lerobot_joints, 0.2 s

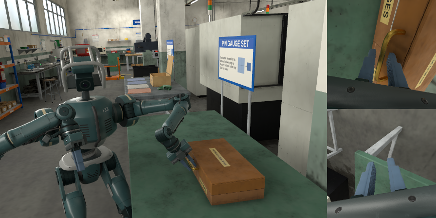R joints 93 48 -67 119 -100 102 -23, 453 -181 204, 43 1 -90, -90 0 -43, 22. L joints 104 44 -112 106 -113 97 36, 498 302 68, 25 53 -81, 35 73 59, 21. Torso joints 285. Base. Camera 1327 -395 634, -80 54 -26, 57 82 -5
{"right_j1.pos": 93.1, "right_j2.pos": 47.8, "right_j3.pos": -66.8, "right_j4.pos": 119.3, "right_j5.pos": -100.1, "right_j6.pos": 102.0, "right_j7.pos": -22.7, "right_grip.pos": 20, "left_j1.pos": 103.7, "left_j2.pos": 44.4, "left_j3.pos": -111.9, "left_j4.pos": 106.3, "left_j5.pos": -113.2, "left_j6.pos": 96.5, "left_j7.pos": 35.7, "left_grip.pos": 19, "t1.pos": 285.5, "forward.pos": 0.0, "left.pos": 0.0, "turn_left.pos": 0.0}

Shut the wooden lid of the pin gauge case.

{"right_j1.pos": 93.1, "right_j2.pos": 47.8, "right_j3.pos": -66.8, "right_j4.pos": 119.3, "right_j5.pos": -100.1, "right_j6.pos": 102.0, "right_j7.pos": -22.7, "right_grip.pos": 20, "left_j1.pos": 104.2, "left_j2.pos": 44.1, "left_j3.pos": -111.5, "left_j4.pos": 106.9, "left_j5.pos": -112.5, "left_j6.pos": 97.4, "left_j7.pos": 36.2, "left_grip.pos": 19, "t1.pos": 285.5, "forward.pos": -0.2, "left.pos": 0.0, "turn_left.pos": 0.0}
